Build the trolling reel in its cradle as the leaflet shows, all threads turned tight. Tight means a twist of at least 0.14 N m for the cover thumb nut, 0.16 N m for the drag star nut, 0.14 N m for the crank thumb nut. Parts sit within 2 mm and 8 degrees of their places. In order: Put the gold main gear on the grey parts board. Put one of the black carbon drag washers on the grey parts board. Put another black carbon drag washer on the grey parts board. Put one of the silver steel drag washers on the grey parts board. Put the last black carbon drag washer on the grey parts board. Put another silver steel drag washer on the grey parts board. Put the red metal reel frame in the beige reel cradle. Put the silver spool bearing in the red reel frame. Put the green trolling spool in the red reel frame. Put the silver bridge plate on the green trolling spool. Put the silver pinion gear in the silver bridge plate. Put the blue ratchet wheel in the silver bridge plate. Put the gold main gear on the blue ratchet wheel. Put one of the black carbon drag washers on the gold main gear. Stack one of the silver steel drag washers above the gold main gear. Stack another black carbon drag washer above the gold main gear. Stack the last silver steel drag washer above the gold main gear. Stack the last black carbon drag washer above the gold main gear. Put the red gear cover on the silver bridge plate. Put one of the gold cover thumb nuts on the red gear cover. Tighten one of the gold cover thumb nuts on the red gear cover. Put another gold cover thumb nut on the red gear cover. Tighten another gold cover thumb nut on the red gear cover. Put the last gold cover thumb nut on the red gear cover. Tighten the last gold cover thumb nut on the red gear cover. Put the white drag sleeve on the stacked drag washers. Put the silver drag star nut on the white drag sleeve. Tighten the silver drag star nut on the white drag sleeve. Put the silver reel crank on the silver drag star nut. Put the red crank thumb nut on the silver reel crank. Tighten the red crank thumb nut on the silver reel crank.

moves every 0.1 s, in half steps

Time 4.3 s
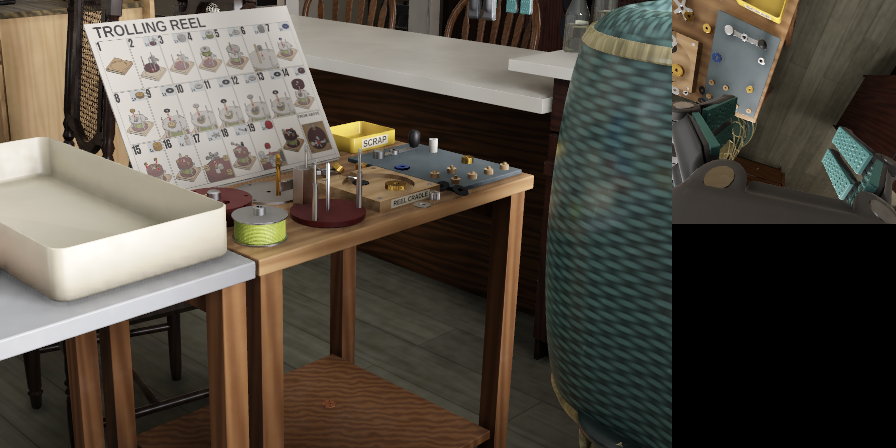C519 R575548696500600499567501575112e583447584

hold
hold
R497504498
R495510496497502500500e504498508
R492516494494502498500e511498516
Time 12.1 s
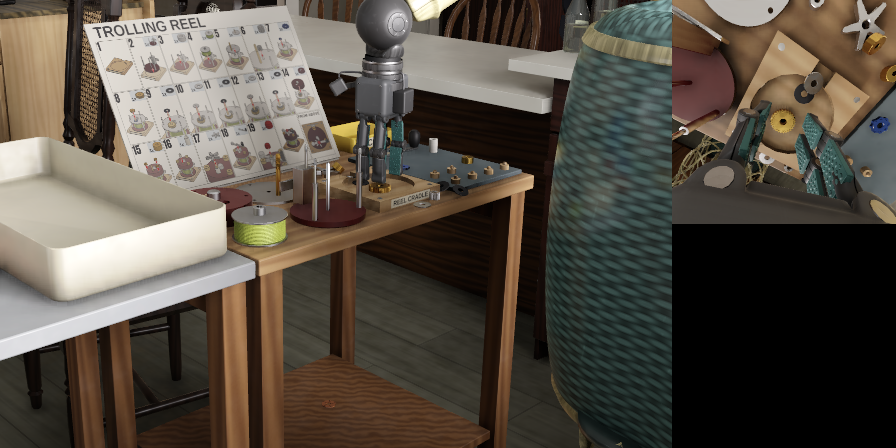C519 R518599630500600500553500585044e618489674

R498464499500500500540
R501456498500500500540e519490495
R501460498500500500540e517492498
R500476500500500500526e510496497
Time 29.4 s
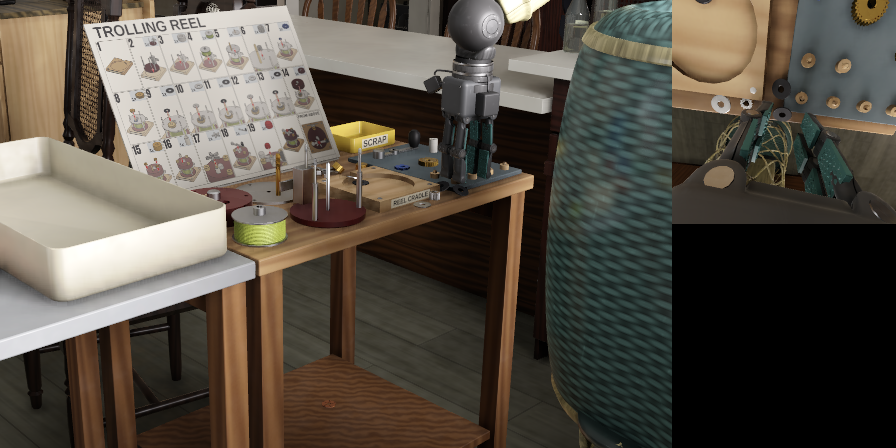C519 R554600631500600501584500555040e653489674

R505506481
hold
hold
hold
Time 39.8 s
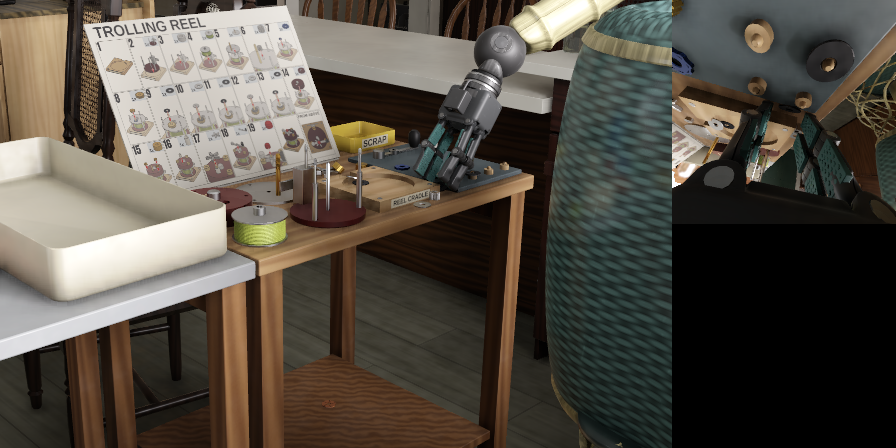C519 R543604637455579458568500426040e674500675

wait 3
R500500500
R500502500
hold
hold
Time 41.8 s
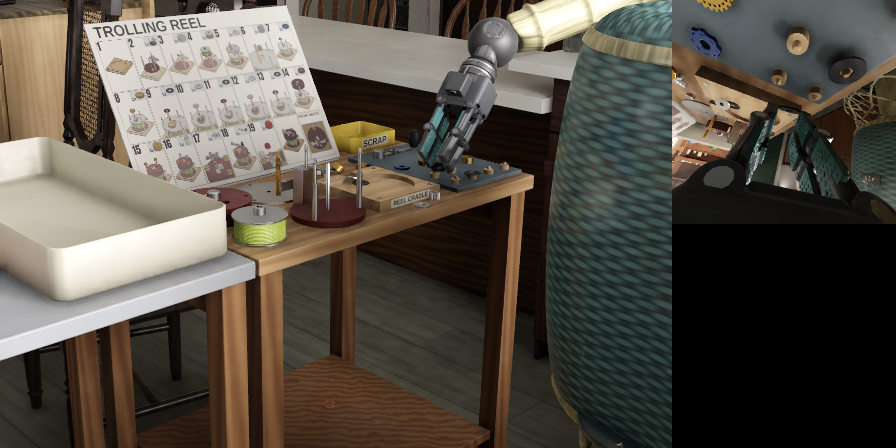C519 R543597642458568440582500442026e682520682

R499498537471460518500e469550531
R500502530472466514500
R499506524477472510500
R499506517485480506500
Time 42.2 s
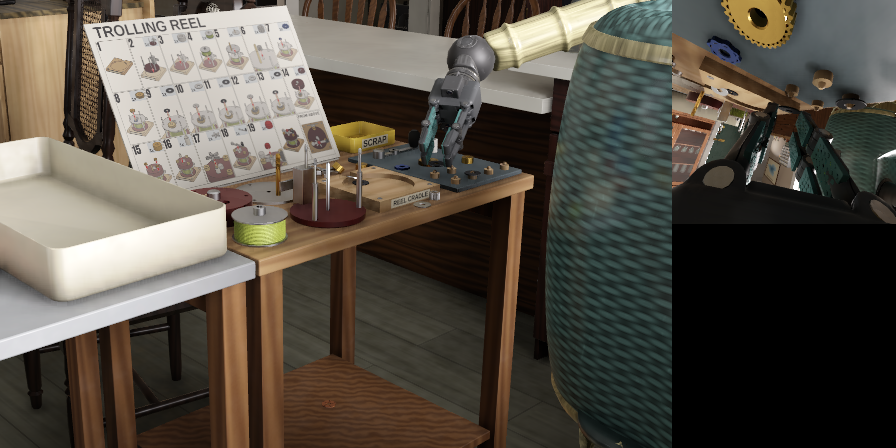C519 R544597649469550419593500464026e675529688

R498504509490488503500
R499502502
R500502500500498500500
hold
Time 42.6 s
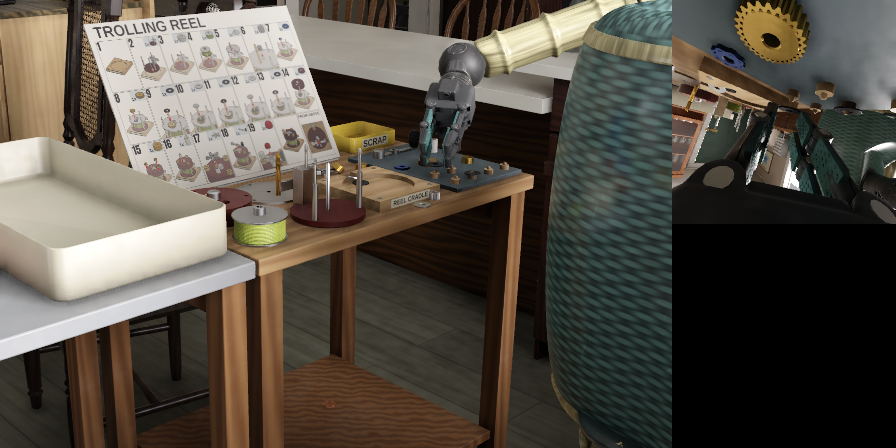C519 R544598651473546415595500470026e672530690

R498500499500500500500
hold
hold
hold
R498500499501500498500
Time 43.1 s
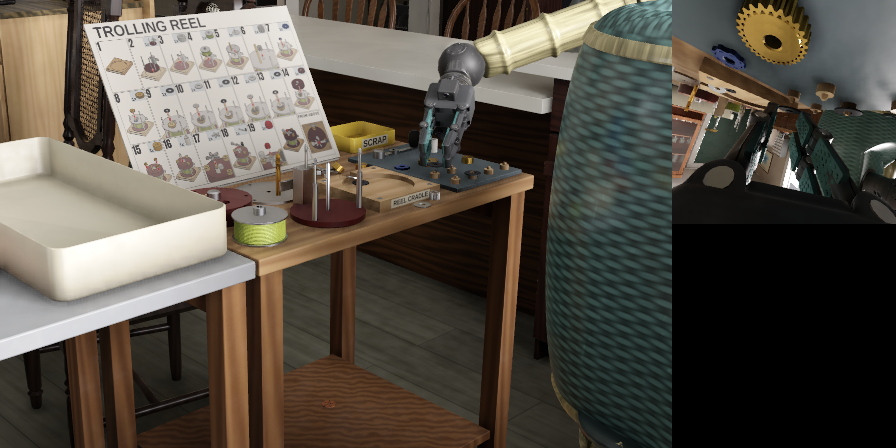C519 R544598651473546415595500470026e672530690

R498500499502500497500
R498504499
R498506499
R498508499
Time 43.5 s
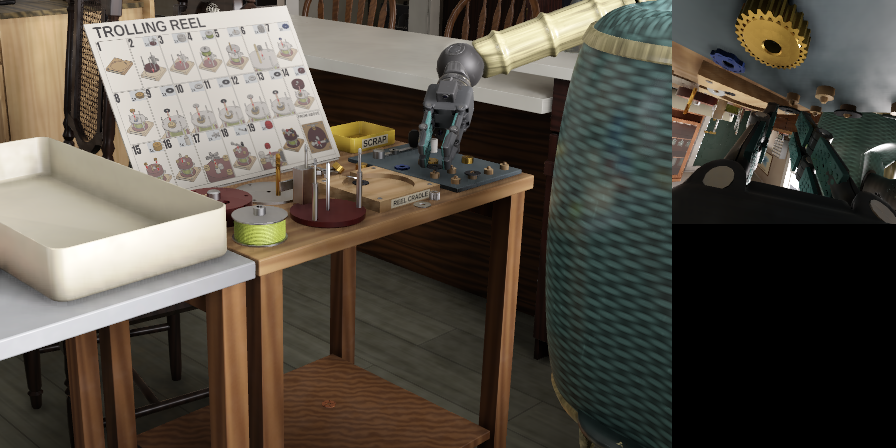C519 R543599651474547416595499470026e671529690

R498508499
R500510500
R500510500
R500510500
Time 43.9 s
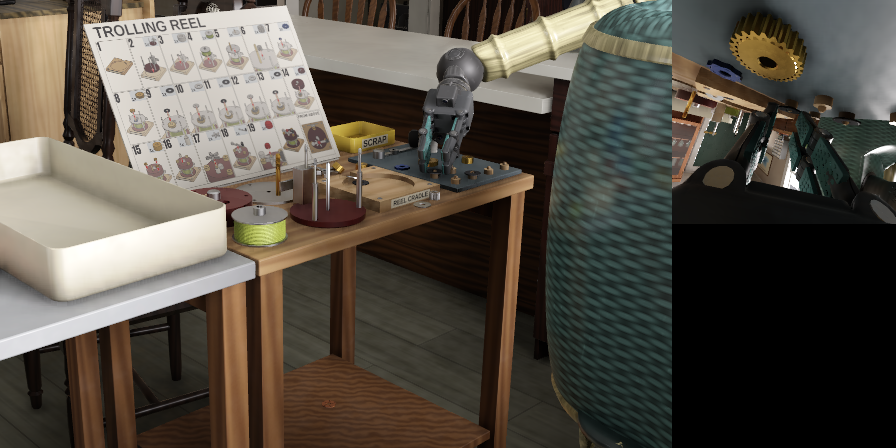C519 R543601651474547416595499470026e671530690

R500508497
R500506497
R498500499
hold
hold
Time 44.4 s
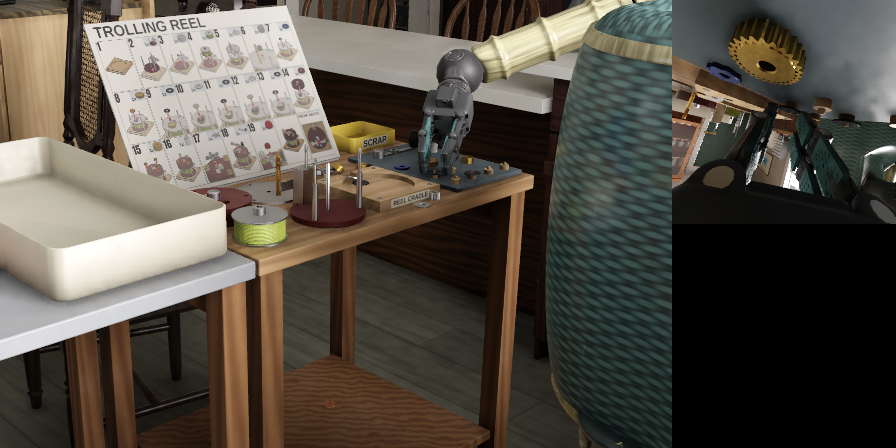C519 R543601651474547416595499470026e670530690

hold
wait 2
R500500497500500500510
R500500497500500500507
hold
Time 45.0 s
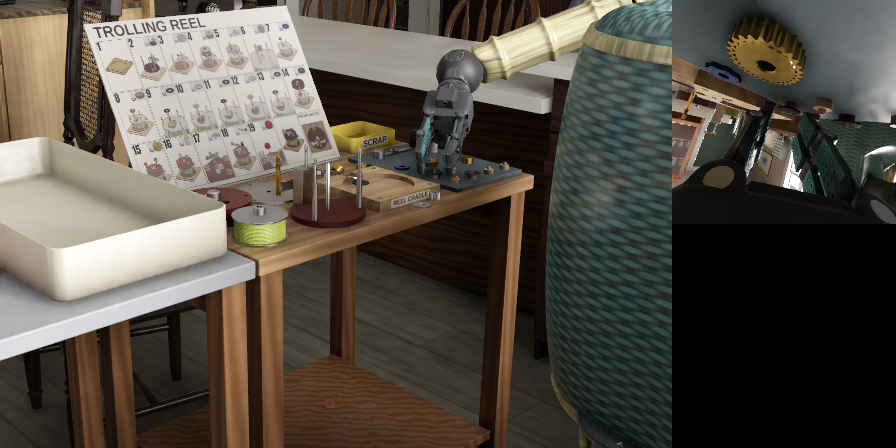C519 R543601650474547416595499470033e670530690

hold
hold
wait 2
R500484500
R500470497501498498506
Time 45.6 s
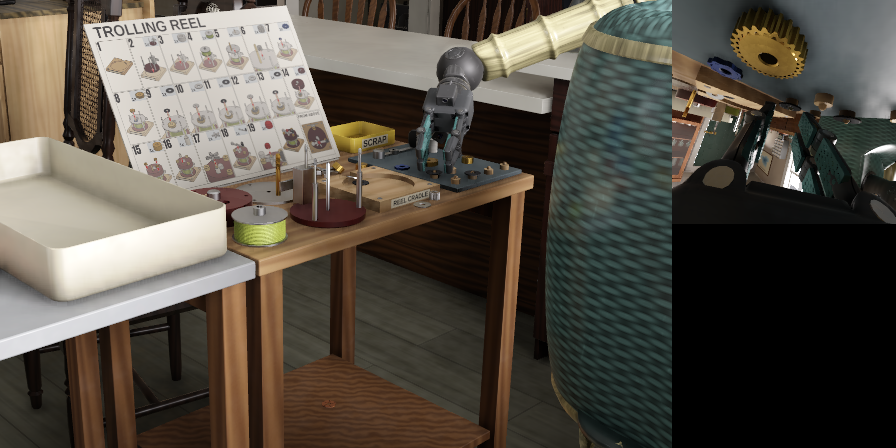C519 R543599651474547416595499470034e671530690

R498466486504488498500
R495468471508478499500
R490478457514464498500
R490486447517454498500
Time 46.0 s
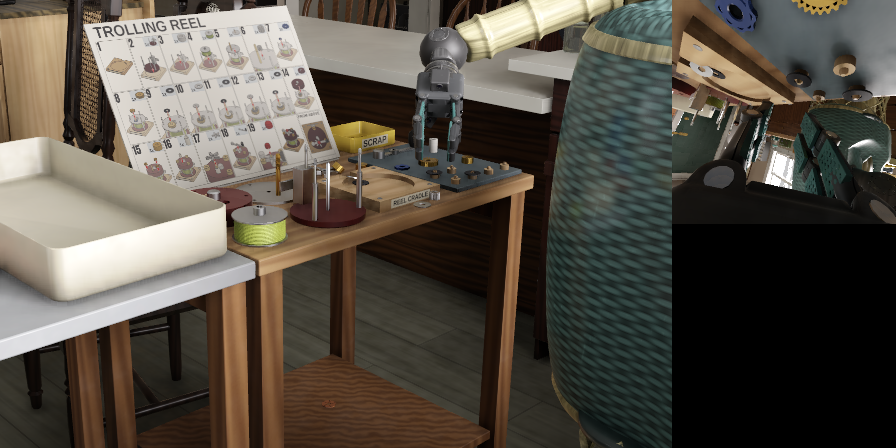C519 R542593644491553416599500490040e663522689

R489496442518450499500e401450498
R491500440519450502500e399456494
R489504442519448502500e399458491
R488508440519448505500
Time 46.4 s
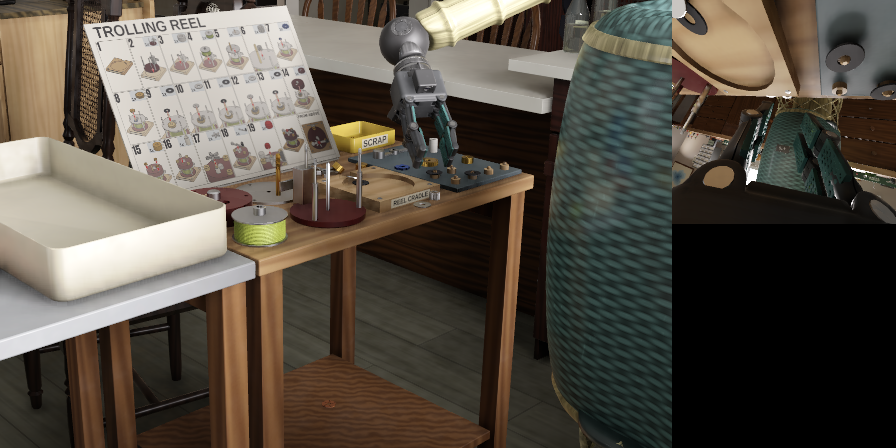C519 R540594631521565427596500527040e641512688

R486512439518448506500
R489514442517448508500
R489516449514454508500
R490518457511462508500e433484482
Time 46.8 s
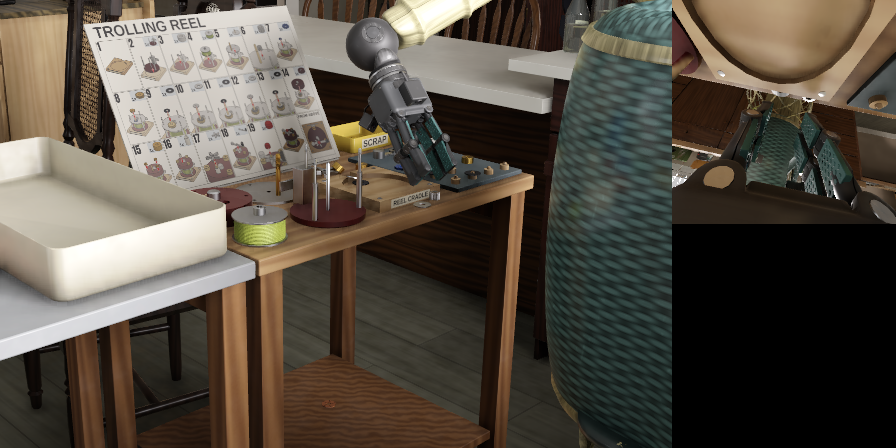C519 R537597620540574446581500559040e621504683

R495516471508474506500e453494489
R496512482505484504500
R497506490503492502500
hold
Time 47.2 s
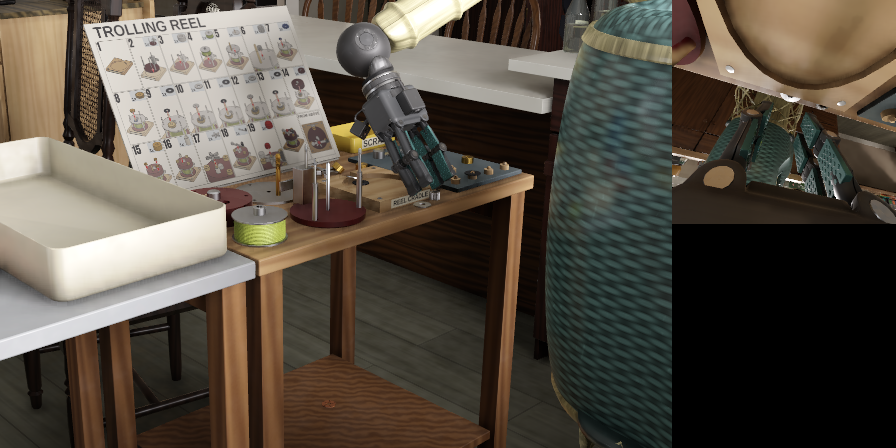C519 R537599616544577453573499568040e613502681

hold
hold
hold
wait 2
R500500500500500500493
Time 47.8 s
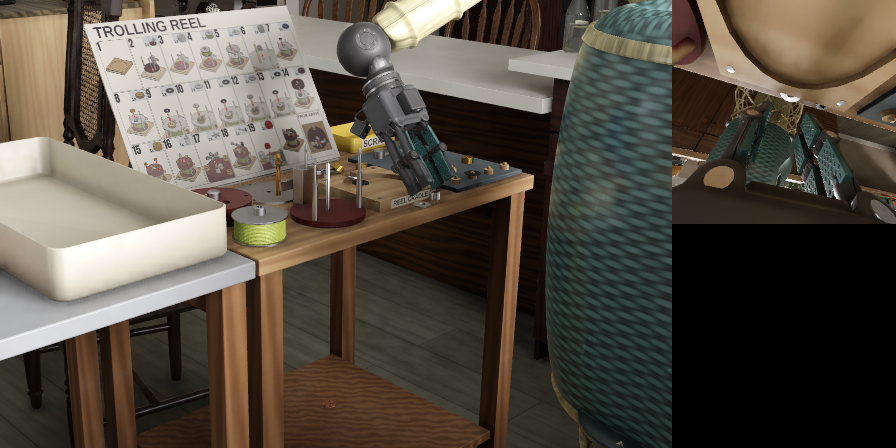C519 R537599616544577453573500568040e613502681

hold
hold
hold
R498508499
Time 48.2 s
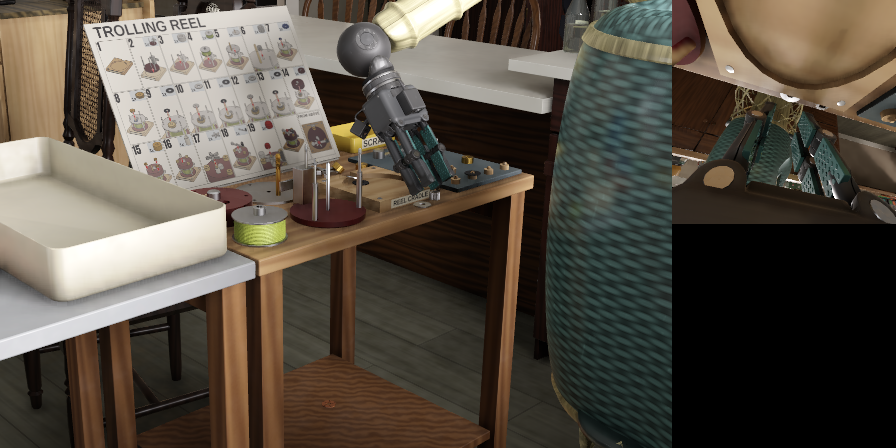C519 R537599616544577453573500568033e613502681

R498522499
R498528499
R498524499
R498514499
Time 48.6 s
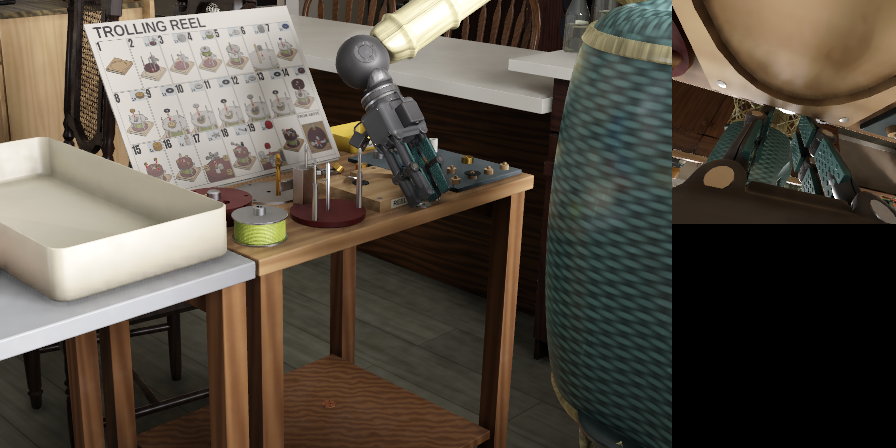C519 R536604616544577453573500568033e611504682

R500506500
hold
hold
R500504500500500500492
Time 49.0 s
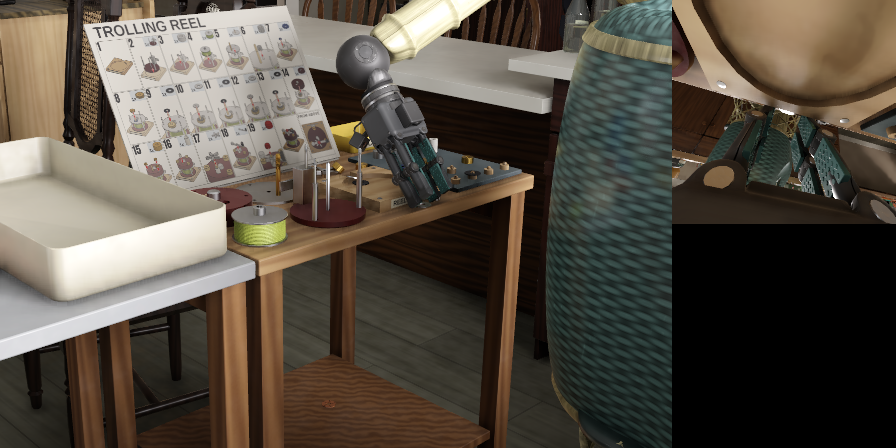C519 R536604616544577453573500568032e611504682

hold
hold
hold
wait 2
R500478500e512498501
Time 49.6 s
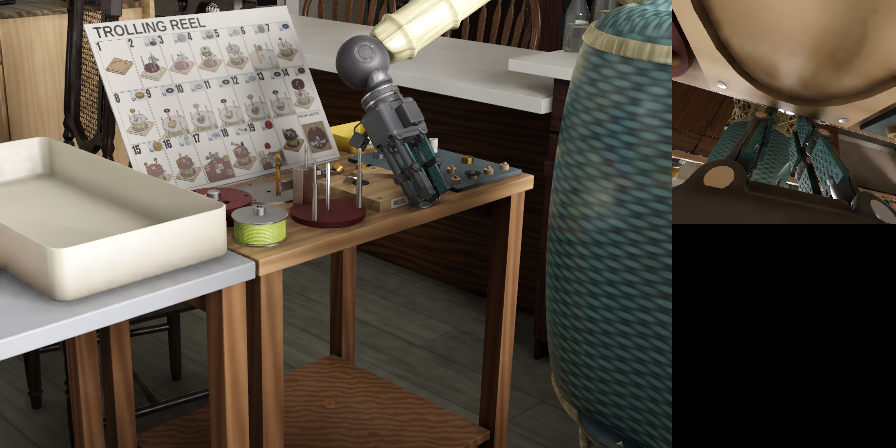C519 R536604616544577453573500568026e611504682

R502454501500502500500
R508448519500508500500
R517458541499516502500
R522478554499520502500e575506514
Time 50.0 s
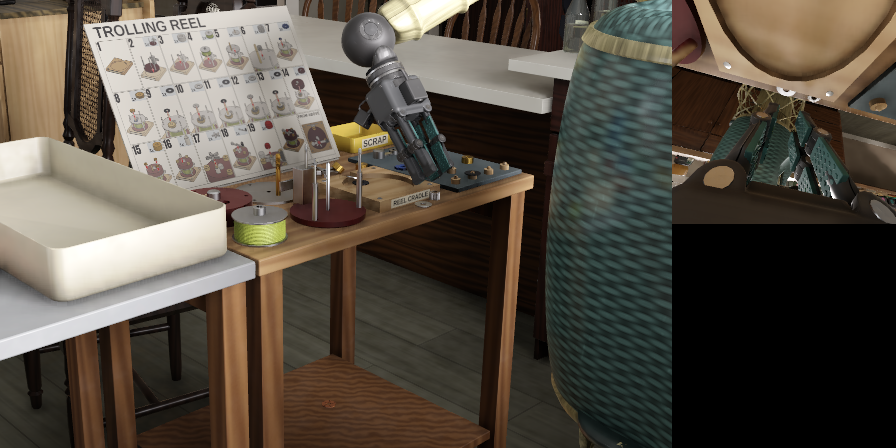C519 R538595620540577450577500563024e620501682

R516492535e543510510
hold
R495500496501500498500
hold
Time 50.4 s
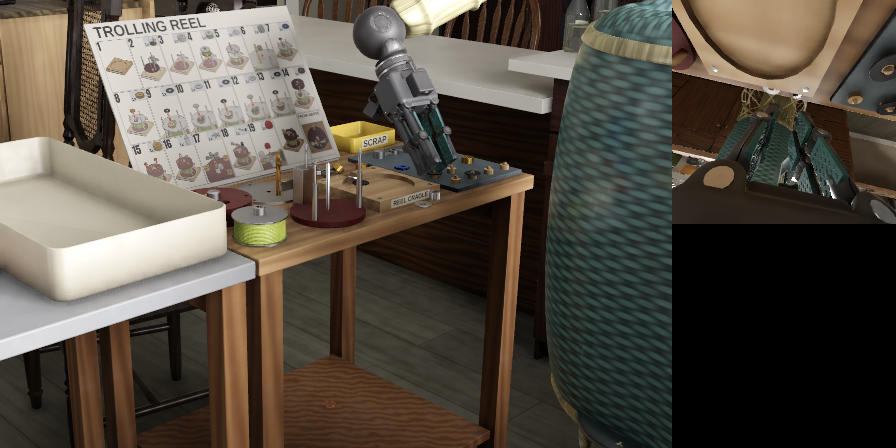C519 R540594625538577448581500559024e625502683

hold
R500474500500500500540
R500452497500500500540
R500460497500500500540
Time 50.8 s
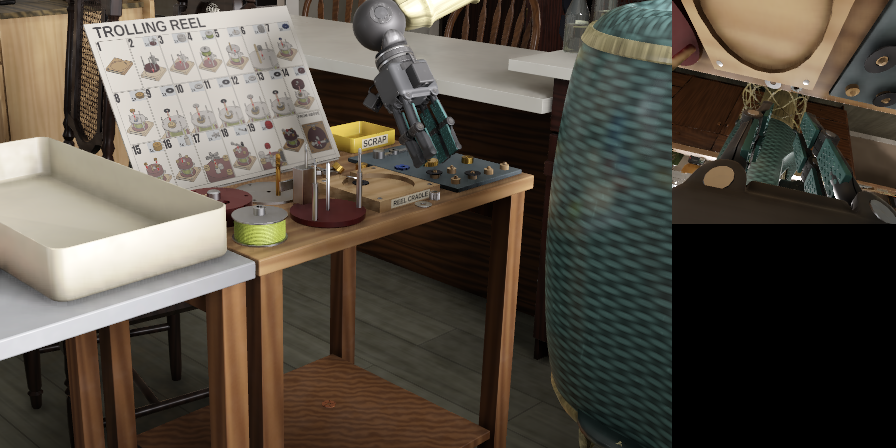C519 R540589625537577448581500559050e627500682

R500486500500500500540
R499500502500500500540
R500500500500500500531
hold
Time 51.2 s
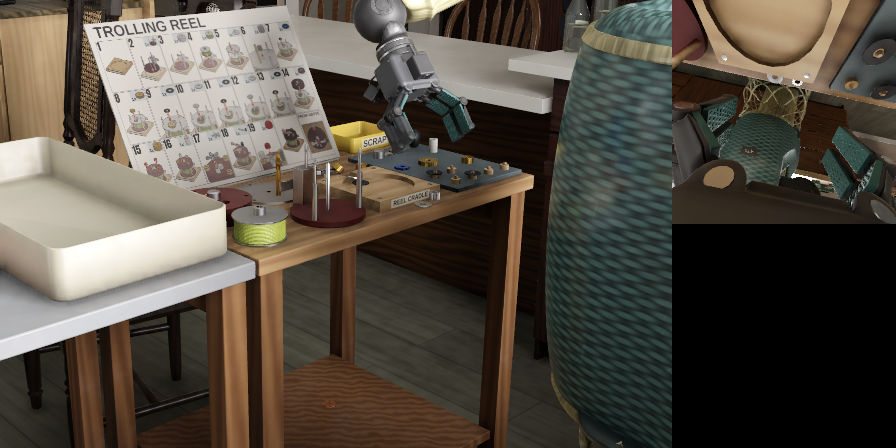C519 R540587625537577448581500559112e627499681

hold
hold
R495516486495496496460
R491532476492490494460e454522508
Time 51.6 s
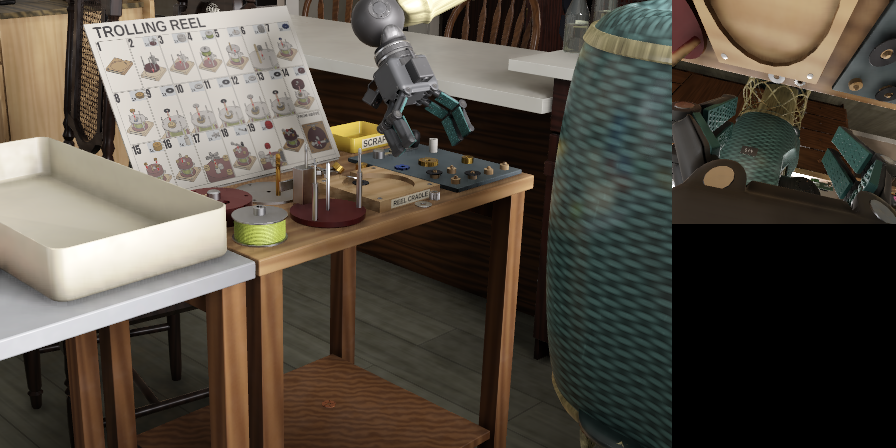C519 R539590623540575447580500560107e626500682

R486546469490486490460e437530510
R487546467490486490460
R491536473490490493467
R495524481494494495500
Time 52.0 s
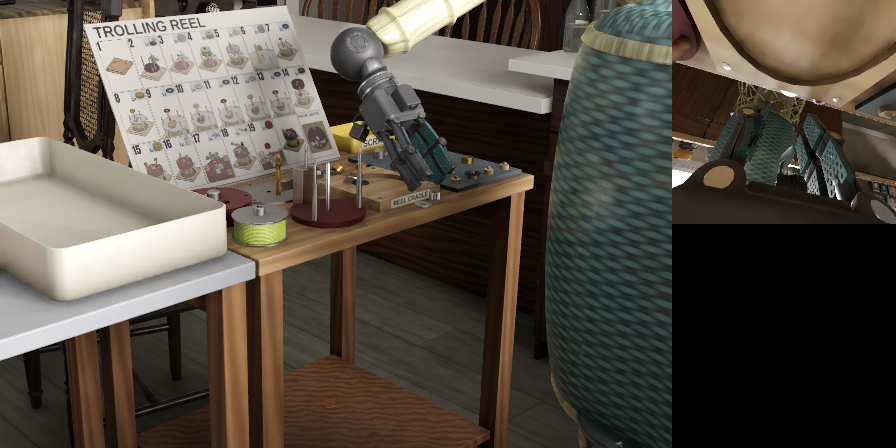C519 R537598617549569446574500567040e612505683

R499512492
hold
hold
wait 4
R500500500500500500492
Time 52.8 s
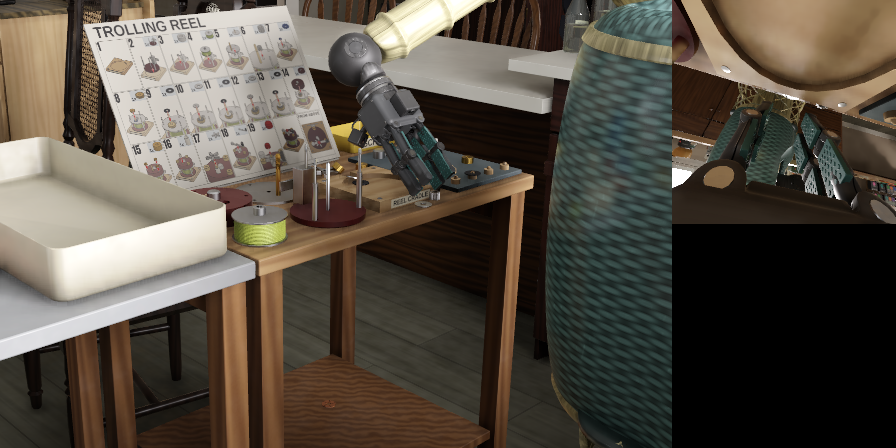C519 R537599617550568446574500568040e610506683

hold
hold
hold
R498508499
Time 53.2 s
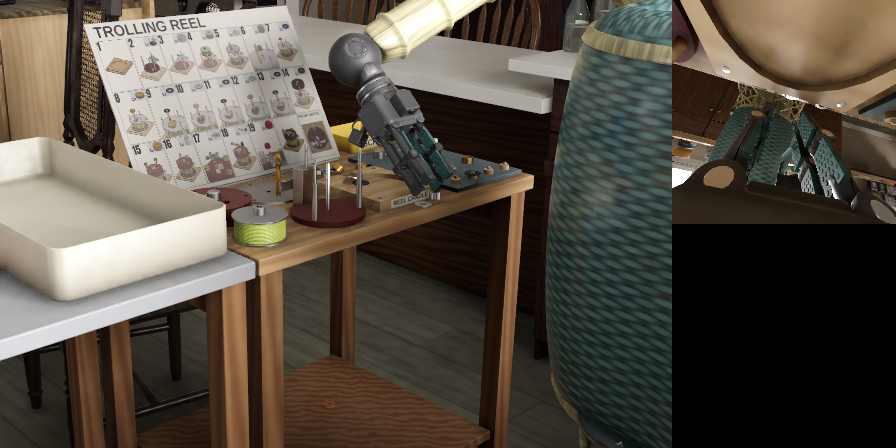C519 R537599617550568446574500568032e610506683

R498522499
R499530502
R500524500
R500514500e496512505
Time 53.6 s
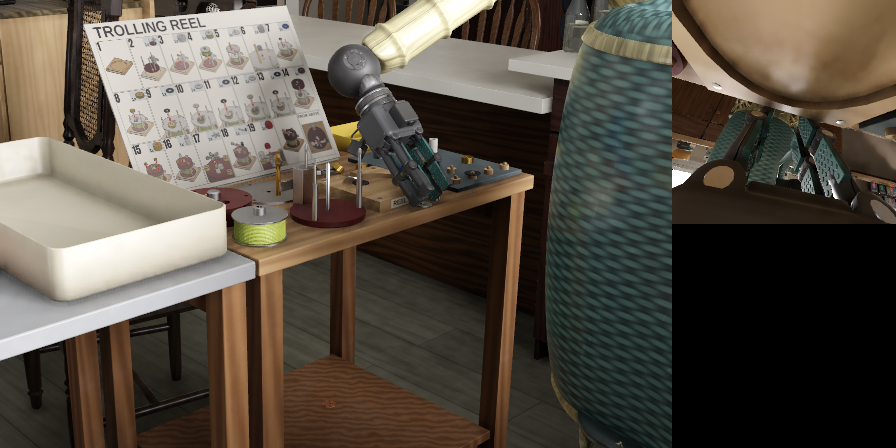C519 R537604617550568446574500568032e608508683

hold
hold
hold
R500506500500500500492
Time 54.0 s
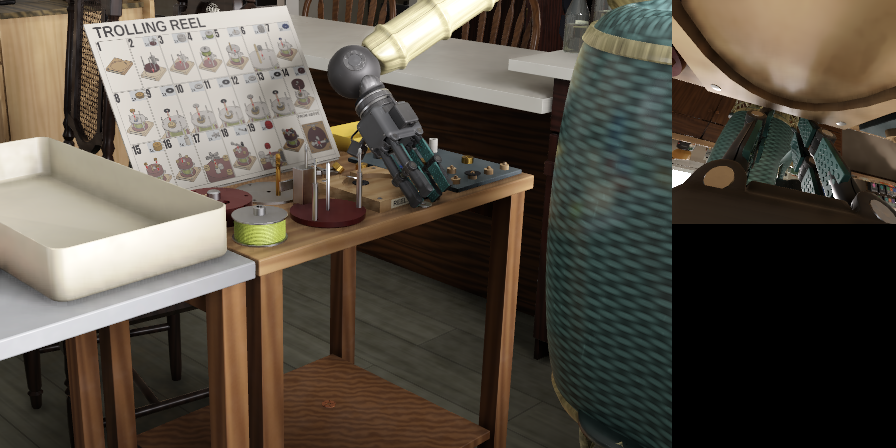C519 R537604617550568446574500568032e609509684

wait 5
R500504497
R500502497
R500500497
R500498500
R500494500
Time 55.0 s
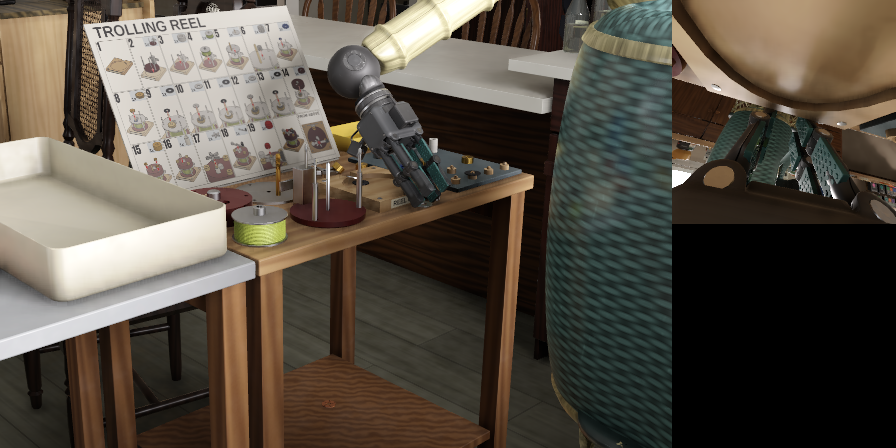C519 R537604617550568446574500568027e609509684

R500492500
hold
hold
hold
hold
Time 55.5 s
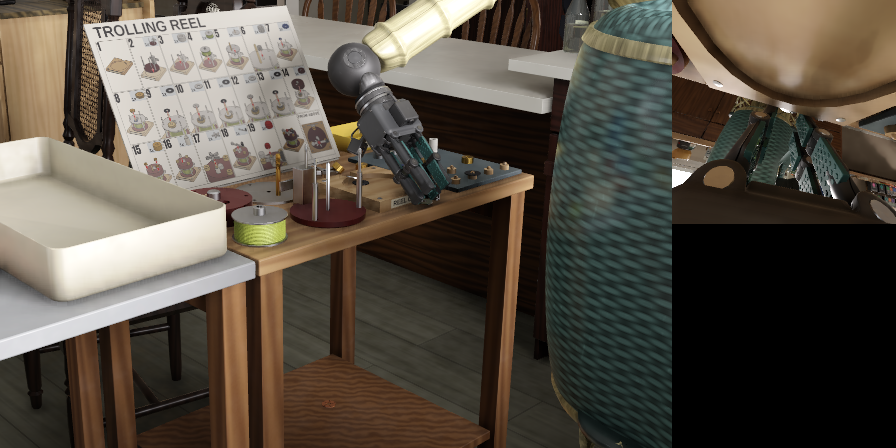C519 R537603617550568446574500568027e609508684

hold
R500480497
R502462501
R506456515502496501500e522484497
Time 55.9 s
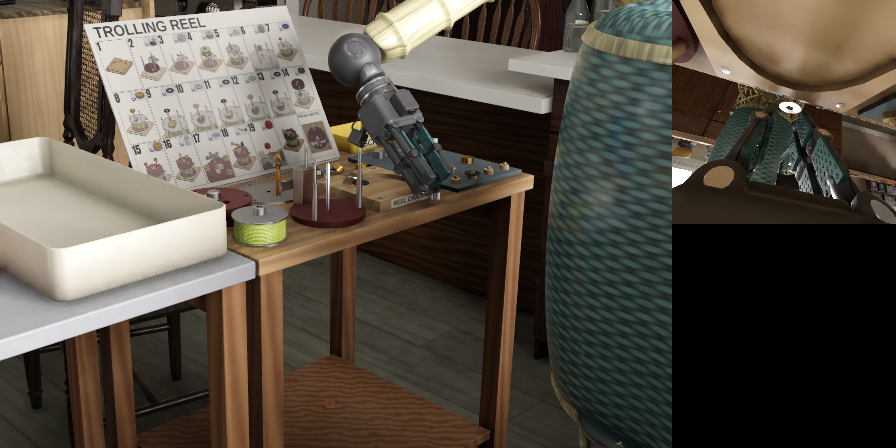C519 R537598617550568446573500568027e610506683

R513464530500492500500e528492503
R520478556500490500500e534500505
R530490576500486500500e540506510
R536498585502484501500e539512512
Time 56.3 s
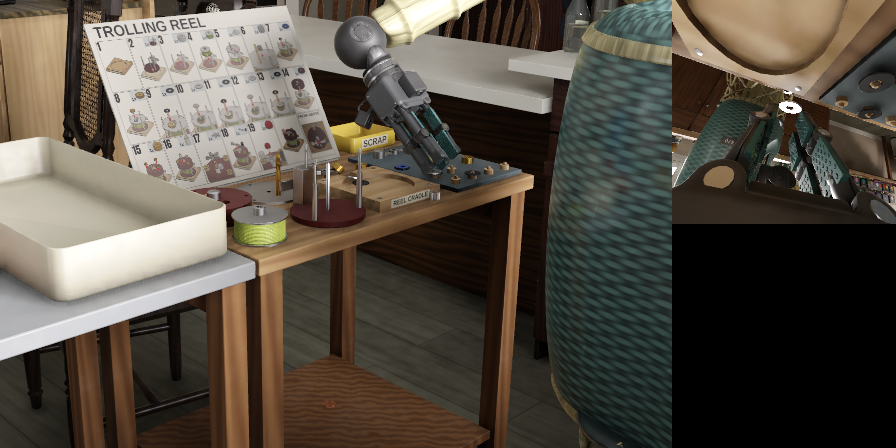C519 R542594630553569451567501574027e618506684

R536504585503482500500e536514512
R536510585503482500500e532516511
R534512584503482500500e530516510
R530510573502484501500e526514509
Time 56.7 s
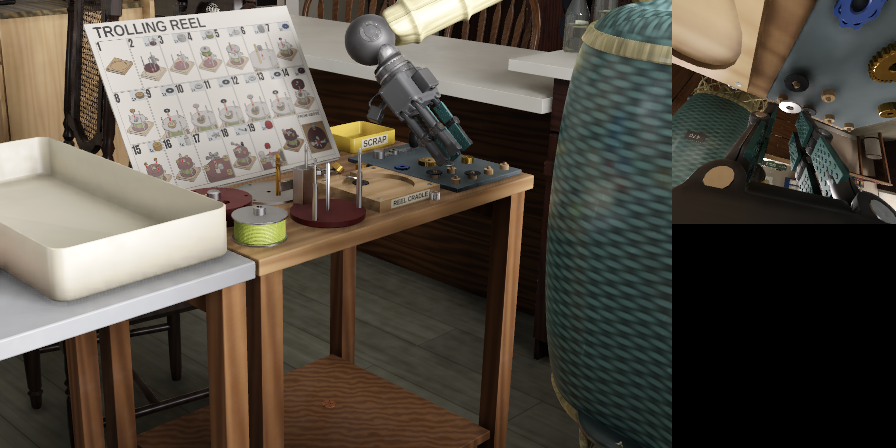C519 R550596648558570458558500581027e626509687

R524508561501488498500e520512507
R517506543501492498500
R511506526501494498500
R504502511
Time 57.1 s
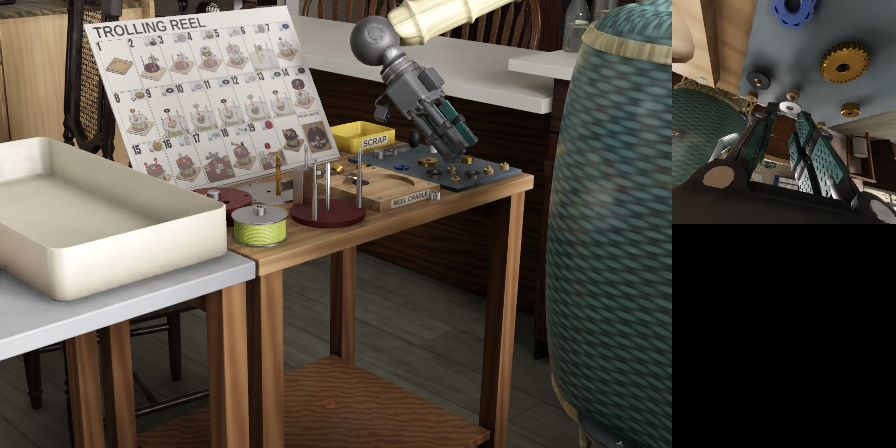C519 R553597657561569461554500584027e629511688

hold
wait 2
R500500500
hold
hold
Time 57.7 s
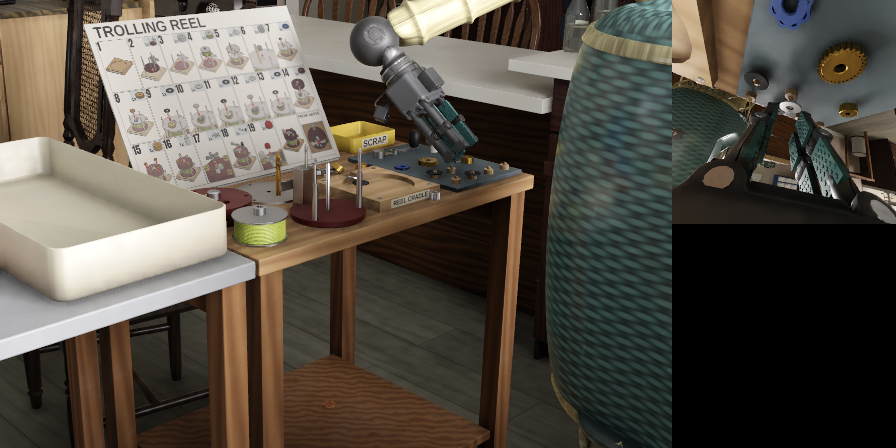C519 R553597657561569462554499584027e629511688

R501500498502500501500
R504500498502500504500
R507500498504500505500
R508500499505500504500
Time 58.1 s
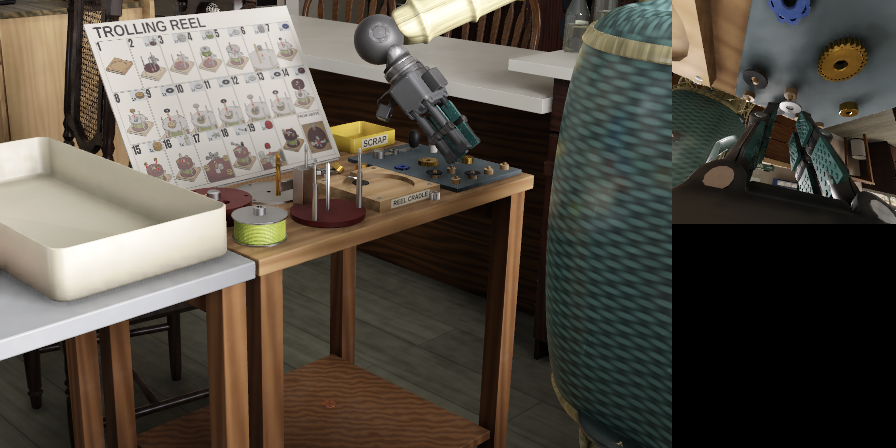C519 R554597657559572463554499584027e631511688

R506502499503500502500
R501506498
R501510498
R500510500
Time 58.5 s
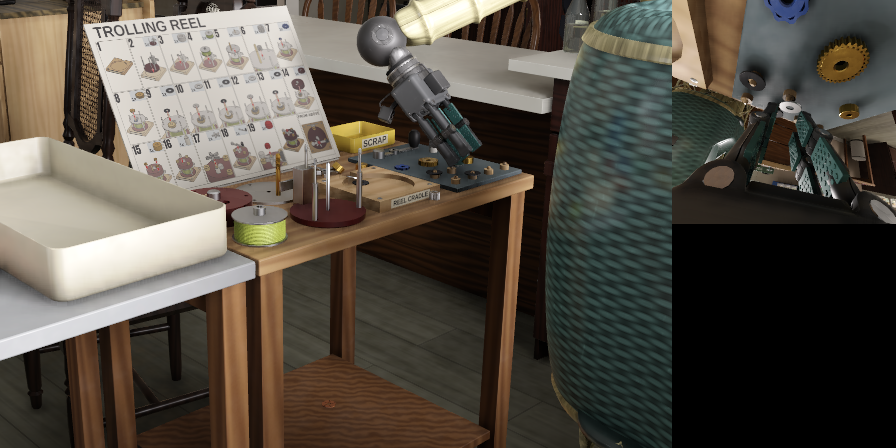C519 R555599657559572464554499584027e632511688

R500508500
R500508500
R500510500
R498512499
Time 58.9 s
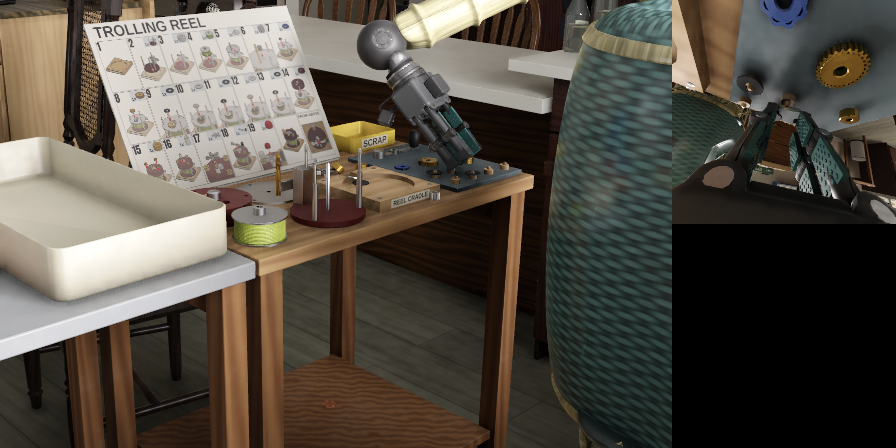C519 R555600657559572464553499584027e631512688

hold
R501506498
R501502498
hold
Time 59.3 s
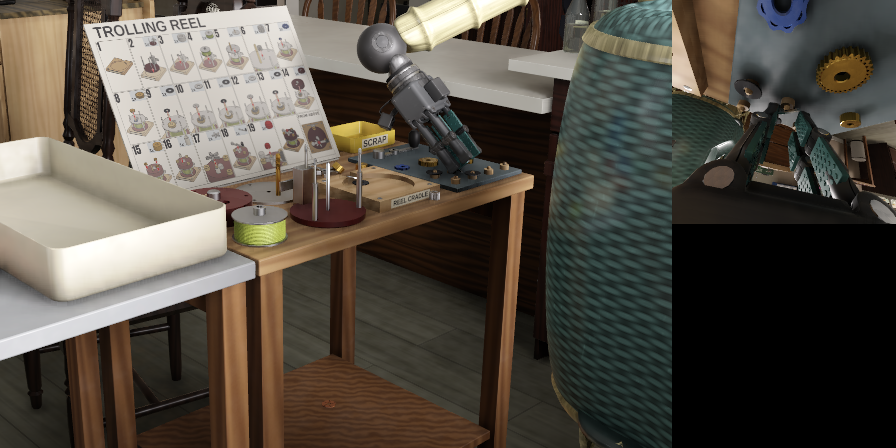C519 R555602657559572464554499584024e631512688

hold
hold
hold
hold
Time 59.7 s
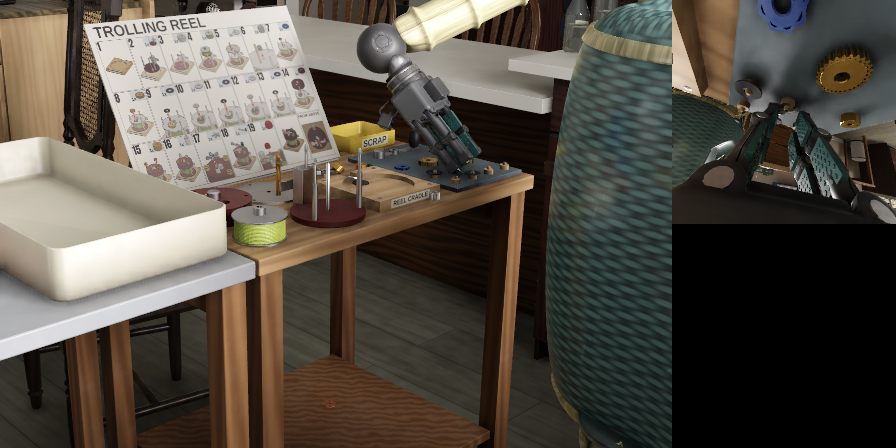C519 R555602657559572464554499584024e631512688

hold
R500500500500500500507
hold
hold
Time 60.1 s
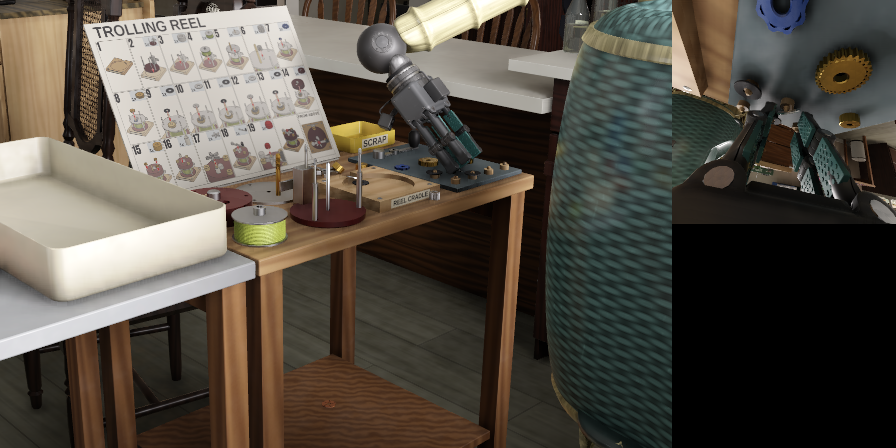C519 R555602657559572464554499584031e631512688

hold
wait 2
R500478497
R495456496500500500509
R477450487500504500500
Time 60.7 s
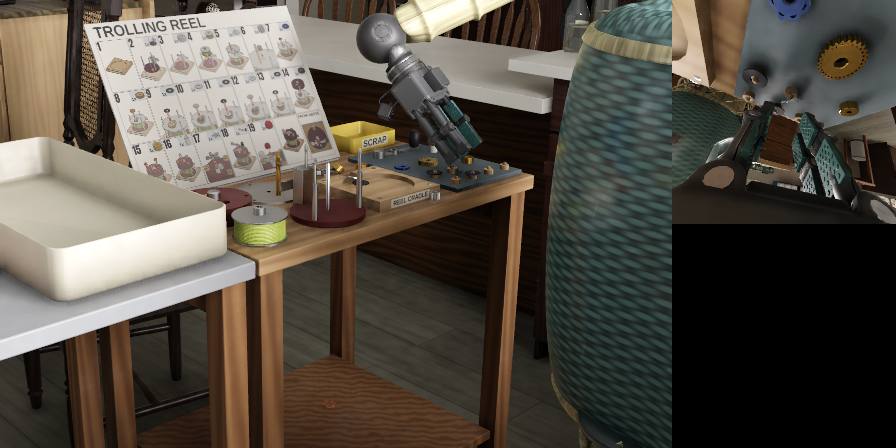C519 R554596656558573464554499584041e632510687

R451462478498508496500e462484491
R418480465496514495500e424494490
R394496454495520494500e400500486
R383510449494522495500e389506483
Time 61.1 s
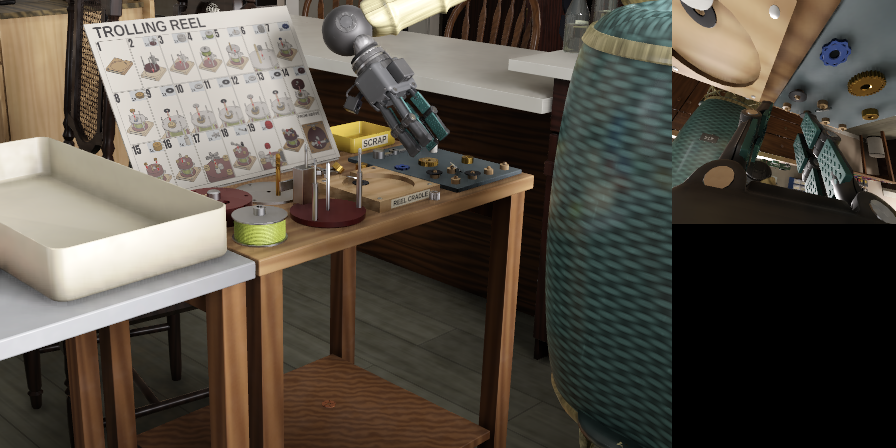C519 R535592648557569455563499578040e617507685

R385516450494520495500e394514484
R400518456495518496500e408520485
R419518464495516496500e428520488
R442512474496512499500
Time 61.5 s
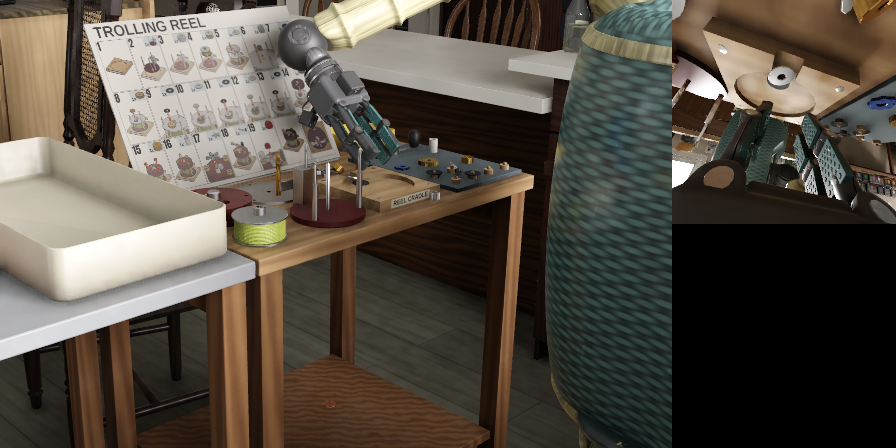C519 R516596640553565446572499570040e597511681

R462508484497508500500
R483506492
hold
hold
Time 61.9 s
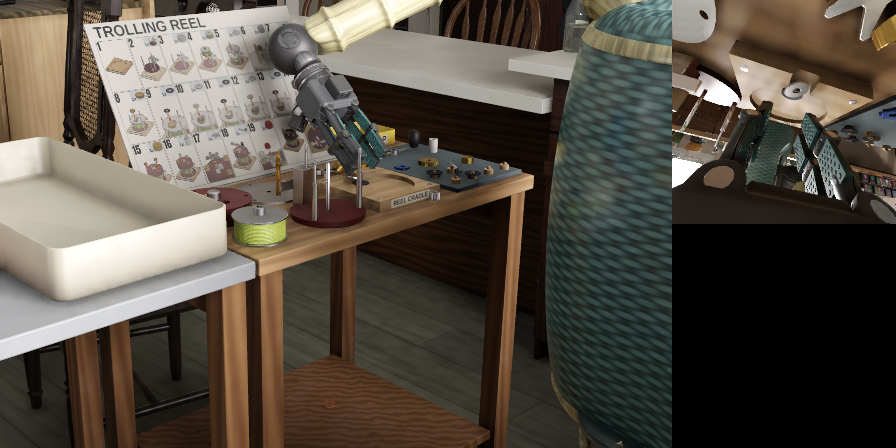C519 R512597638552565444573500568040e593512680

hold
hold
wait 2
R498514499500500500492
R498528499
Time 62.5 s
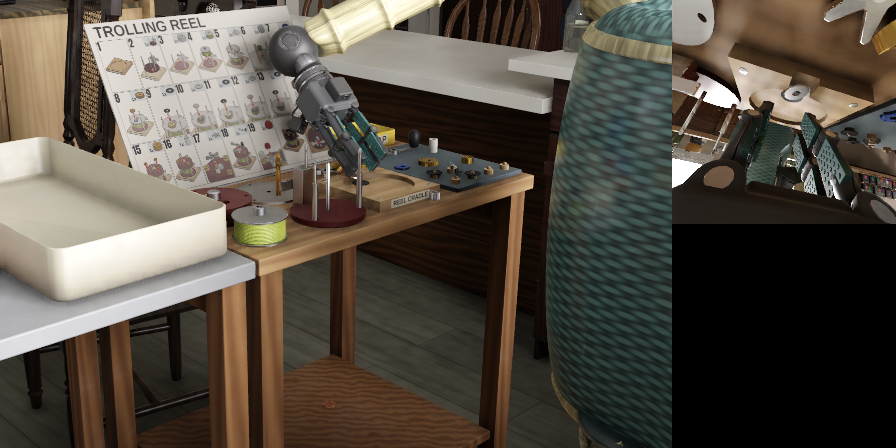C519 R512599638552565444573500568032e593512680

R498528499
R498518499
R500508500
R500504500
